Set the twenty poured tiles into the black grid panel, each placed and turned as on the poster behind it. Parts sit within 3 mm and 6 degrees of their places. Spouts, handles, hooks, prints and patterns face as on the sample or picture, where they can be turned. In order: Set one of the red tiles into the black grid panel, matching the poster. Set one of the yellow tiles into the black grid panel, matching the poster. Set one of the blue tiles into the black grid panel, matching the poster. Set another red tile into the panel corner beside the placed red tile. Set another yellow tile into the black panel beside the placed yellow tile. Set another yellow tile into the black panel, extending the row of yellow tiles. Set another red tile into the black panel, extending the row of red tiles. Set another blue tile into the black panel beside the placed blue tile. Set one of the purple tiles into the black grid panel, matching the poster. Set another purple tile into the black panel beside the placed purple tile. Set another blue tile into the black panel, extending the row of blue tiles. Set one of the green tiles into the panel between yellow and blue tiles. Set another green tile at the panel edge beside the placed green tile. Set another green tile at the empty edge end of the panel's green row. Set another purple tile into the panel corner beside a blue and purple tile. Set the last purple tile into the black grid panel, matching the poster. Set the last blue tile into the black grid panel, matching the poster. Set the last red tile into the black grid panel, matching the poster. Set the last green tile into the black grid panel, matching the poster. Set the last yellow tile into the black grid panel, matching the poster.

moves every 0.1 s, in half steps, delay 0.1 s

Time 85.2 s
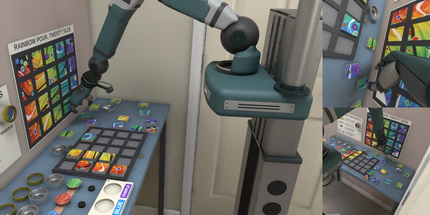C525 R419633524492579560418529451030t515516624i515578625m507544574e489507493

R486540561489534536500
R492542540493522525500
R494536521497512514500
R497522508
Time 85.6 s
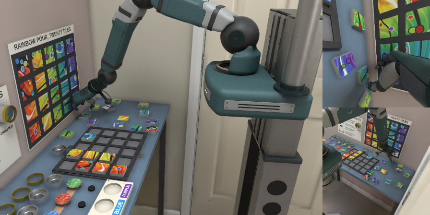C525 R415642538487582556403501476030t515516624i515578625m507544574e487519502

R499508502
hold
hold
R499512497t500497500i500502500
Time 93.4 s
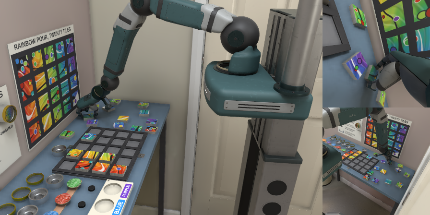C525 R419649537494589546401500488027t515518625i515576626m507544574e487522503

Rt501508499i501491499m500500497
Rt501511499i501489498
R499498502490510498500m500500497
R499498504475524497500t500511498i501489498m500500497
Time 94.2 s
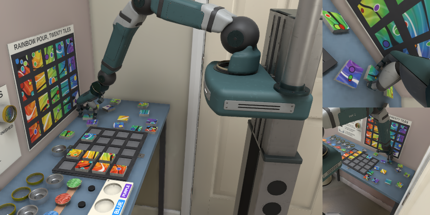C525 R419648538504598520402500519025t515519624i515574625m507544568e488522505

R502500507463556514500i501489498m500500497
R504502506466554517500
R504502506472546518500m500500497
R503498503478536513500
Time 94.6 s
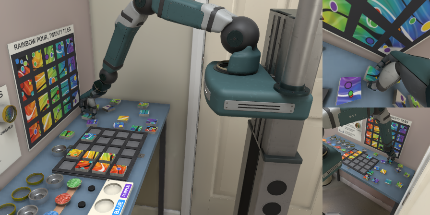C525 R419648538493599491419500559025t515519624i515574625m507544565e489522507

R502484501488520509500
R503466499t501511498m500501499
R509452486502498501500
R519446466503492499500
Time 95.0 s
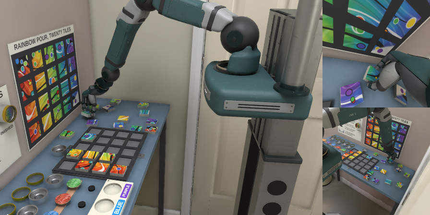C525 R420644538488598487425500566025t515519624i515574625m507544563e490519507

R535450434505484498500
R550460403507478498500
R558474387507476498500
R560486381507472498500
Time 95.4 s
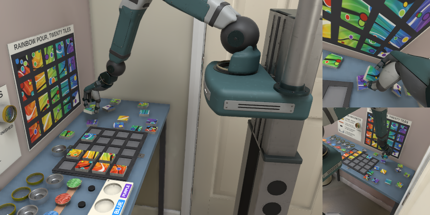C525 R429634522490599490417497556026t515519624i515574625m507545563e493505501

R560500381507470498500
R558510383507470498500
R552522393507472498500
R544530409504476499500
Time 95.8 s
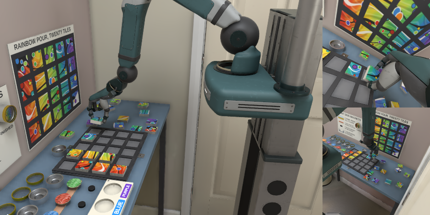C525 R441634498493600494407495537026t515519624i515574625m507545563e493498490

R530536436503482499500
R516536461502490501500
R509524482500496500500
R503508492
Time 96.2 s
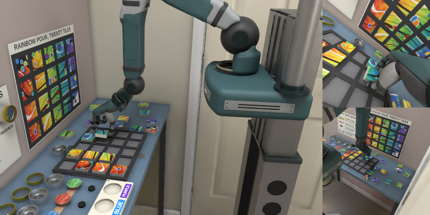C525 R447641486493600496404494526026t515519624i515574625m507545563e489502483

hold
hold
R498510499496504501500
R497520501493510502500
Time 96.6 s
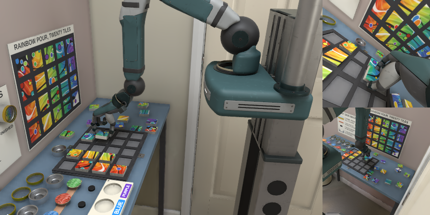C525 R447642486493600495404495526026t515519624i515574625m507545563e488503483

R497520501
R499512502497502501500
R502506501
R504504501
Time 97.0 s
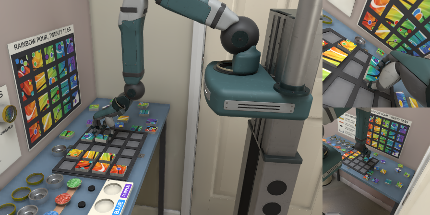C525 R447645486492599492405495531026t515519624i515574625m507545563e486507483

R505504504500502500500
R505504504499502497500
R501502503498500493500
R497502501499500491500
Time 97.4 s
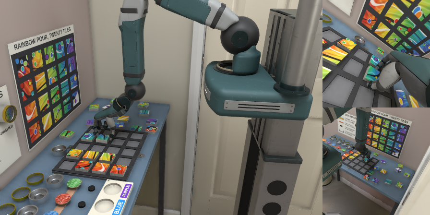C525 R448646486494600492405497531025t515519624i515575625m507545563e487507484

R498502499498500493500
R500500500
hold
hold
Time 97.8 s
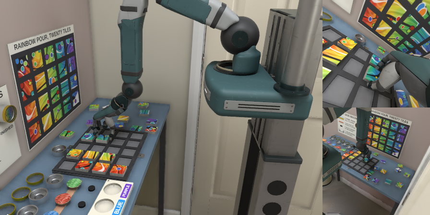C525 R448646486497600491405500531025t515519624i515574625m507545563e487506484

Rt501508499i501491499
R500498500t500503500i500497500
Rt500499500i500501500
Rt500497500i500503500
hold
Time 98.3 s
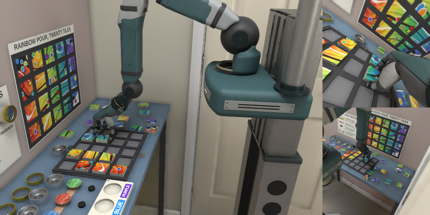C525 R448646486497600491405500531027t515518624i515576626m507545563e487506484

hold
Rm500500501
R500494500m500500502
R500482500m500499502
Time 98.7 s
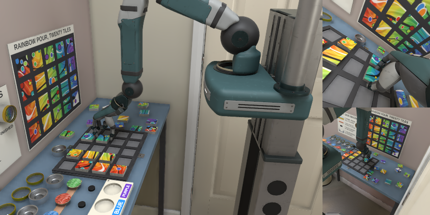C525 R448646486497600491405500531030t515516624i515578625m507545563e487506484

R498468506499502502500m500499502
R490458522495514502500m500499505
R479458546488528504500m500500506
R463466574480544510500m500500506
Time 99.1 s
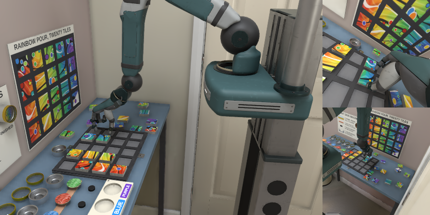C525 R445638491494599487409500541030t515516624i515578625m507543568e491499486

R453480594475554516500m500500505
R449494605474558520500
R451508606474556525500m499500502
R459522596478550526500
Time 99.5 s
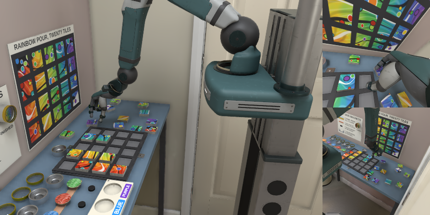C525 R434635511472593475433500575030t515516624i515578625m507543573e492503496

R468534578483540524500m500500501
R479540552489526517500m500500501
R491536531496514511500
R499520515
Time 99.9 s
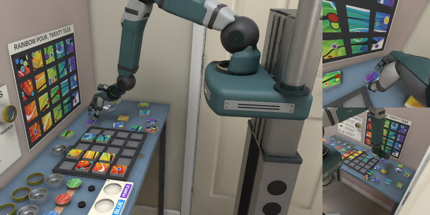C525 R428642523456586474450501587030t515516624i515578625m506543574e490512502

hold
R501500503
R500502500500500500500
Rt500495500i500505500
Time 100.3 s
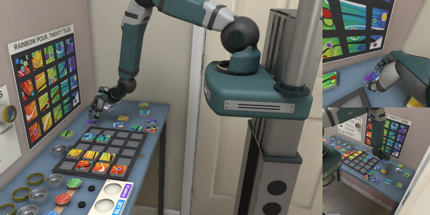C525 R428643524454585474451500587030t515516624i515578625m506543574e490515504

R500504500501498498500
R500508500
R500514500501498498500
R500518500
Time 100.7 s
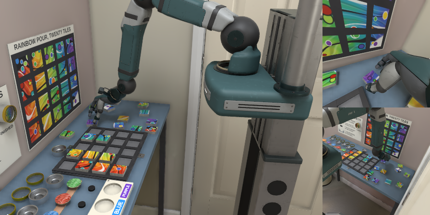C525 R428645524455586474450500587036t515511624i515582625m506544574e489516504

R500520500
R500518500
R500510500
hold
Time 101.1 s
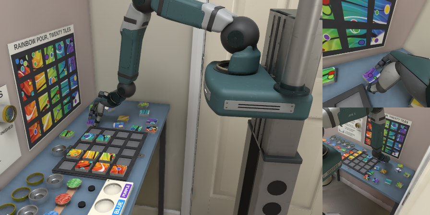C525 R428649524456586474450500587037t515511624i515583625m506544574e488520504

hold
Rt500506500i500495500
hold
Rt500506500i500495500
Rt500504500i500495500
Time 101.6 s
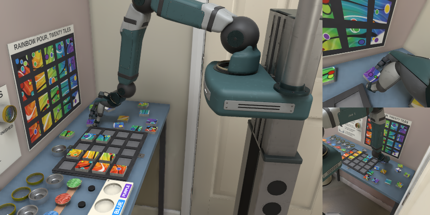C525 R428649524456586474450500587031t515515624i515579625m506544574e488520504

Rt500499500i500499500
Rt500503500i500496500m500500499
Rt501507499i501492499m500500497
Rt501510499i501490499
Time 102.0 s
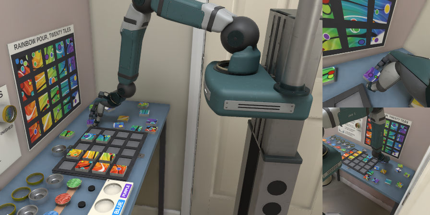C525 R428649524456586474450500587028t515517624i515576626m506544573e488520504

R500500500503496497500m500500497
R496498499509486486500t501511499i501489499m500500497
R494498498516474478500i501489498m500500497
R492498497524462470500t501512498m500500497
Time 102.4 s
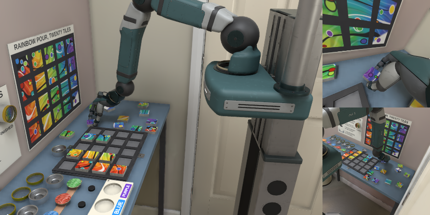C525 R428649524463590475444500583027t515518624i515576626m506544570e488519504

R492496497529452468500m500500497
R493498495532446469500
R494498494535444474500m500500497
R494498494535442479500
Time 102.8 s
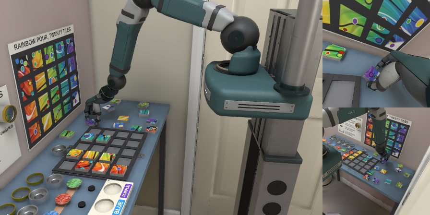C525 R427649523492599489418500557025t516519624i515575625m506544567e489516502

R496500492538442482500t500510499m500500497
R497502490539442486500
R499502491539446493500
R500502494536454496500m500501499
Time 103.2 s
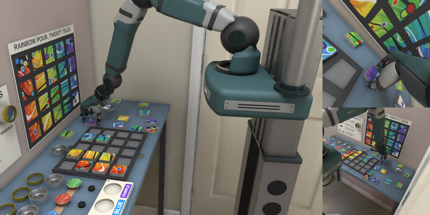C525 R427649523503599517401500517025t516519624i515575625m506544564e488516500

R502496494526468499500
R501480496513484500500
R501462498501498498500
R503450499491510497500
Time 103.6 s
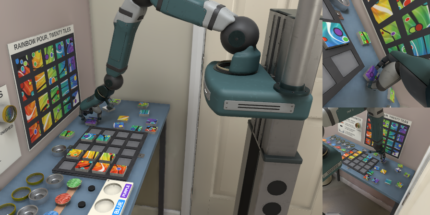C525 R427646522499595532400500497026t515519624i515575625m506545563e488514498

R504446499479524494500
R510450497465542491500
R512456496455558488500
R513466494452564485500
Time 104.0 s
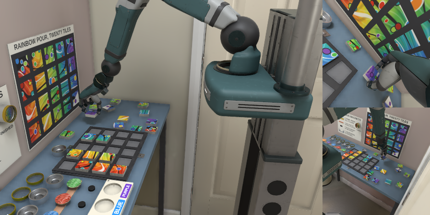C525 R429634521511599506404509525026t515519624i515575625m506545563e493502497

R515476495455568484500
R517482495459570483500
R517486493463572480500
R518490492465574479500
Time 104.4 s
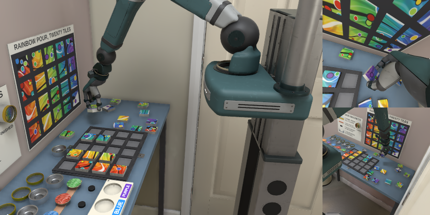C525 R433629518516593468431534564026t515519624i515575625m506545563e495500498

R520494490470574476500
R521496489475576476500
R522498487478576473500
R522500487483576470500
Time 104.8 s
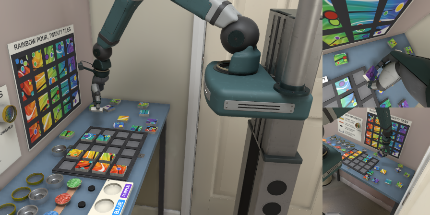C525 R437628514507583445474555580026t515519624i515575625m506545563e495500498

R523500485488576470500
R523502483493576468500
R522504480496574464500
R521506478501574462500
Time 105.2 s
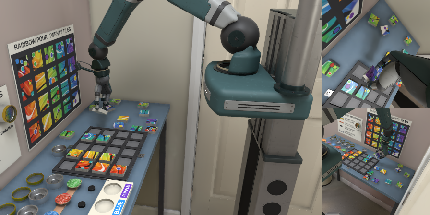C525 R441628511492578438533560572026t515519624i515575625m506545563e494502498

R518506479506572460500
R519508477511570457500
R520512475518568456500
R518518475523566453500
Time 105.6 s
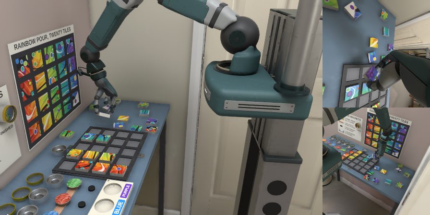C525 R445630506486585450581539543026t515519624i515575625m506545563e490508496

R515524476527560455500
R514530479528550459500
R511536483525538466500
R506540489519526477500
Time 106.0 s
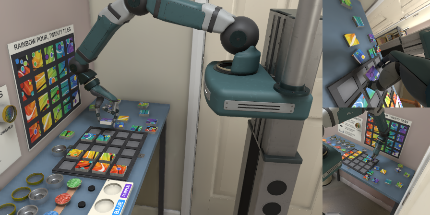C525 R449636502499596471600504509026t515519624i515575625m506545563e484520493

R504536495511514487500
R503520499
hold
hold
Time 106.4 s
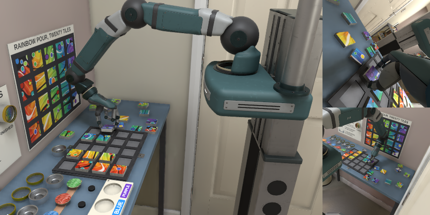C525 R450642501505597478600495499026t515519624i515575625m506545563e481531491

hold
R500510500
R501518498
R501518498
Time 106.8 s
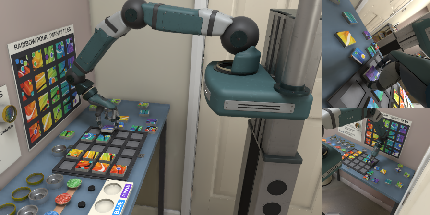C525 R450643501505597478600495500026t515519624i515575625m506545563e481531491

R500514500
R499508502
R499502504
R499502504
